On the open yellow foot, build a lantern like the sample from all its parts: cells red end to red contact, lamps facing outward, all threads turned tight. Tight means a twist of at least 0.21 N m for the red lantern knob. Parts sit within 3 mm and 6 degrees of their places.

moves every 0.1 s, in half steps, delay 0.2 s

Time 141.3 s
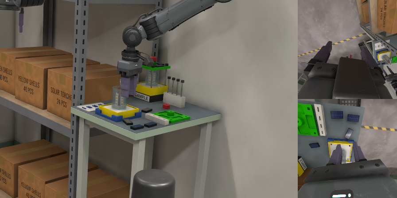C514 R490614691500600500443500418036e564508678 L367567731500600500597500525094e406522653

R504554494502546499500
R500530500500524500500
hold
hold
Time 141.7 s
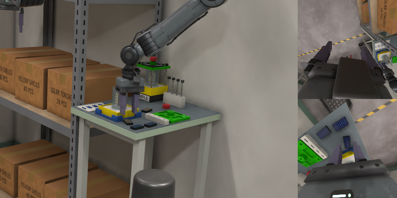C514 R492629688500600500409500458036e555513667 L367567731500600500597500525094e406522653

hold
R500514500
R501528502501498502500
R500528500
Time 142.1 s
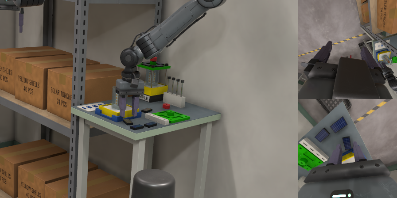C514 R492630688500600500408500461036e554513667 L367567731500600500597500525094e406522653

R500522500
R500512500
R500504500
hold
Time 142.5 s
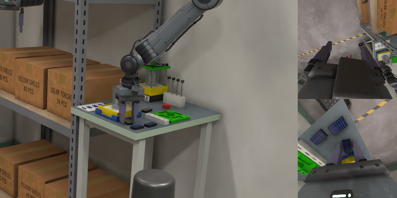C514 R492636688500600500408500461036e551515668 L367567731500600500597500525094e406522653

R500500500500500500479
hold
hold
hold
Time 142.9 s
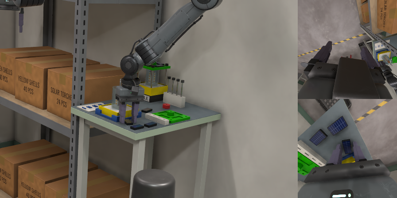C514 R492636688500600500408500461036e550515668 L367567731500600500597500525094e406522653

hold
hold
hold
R500500500500500500490
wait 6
R509472509500516500500
R521448521500532500500e538478482
R542444537499544498500
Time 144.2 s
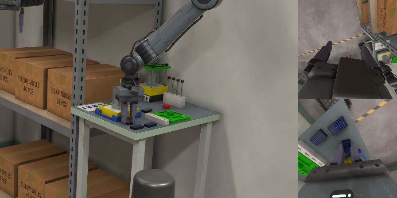C514 R492636688500600500408500461023e550515668 L367567731500600500597500525094e406522653

R556452557500556500500
R564464569500560500500
R570474571500560500500
R570484573500560500500
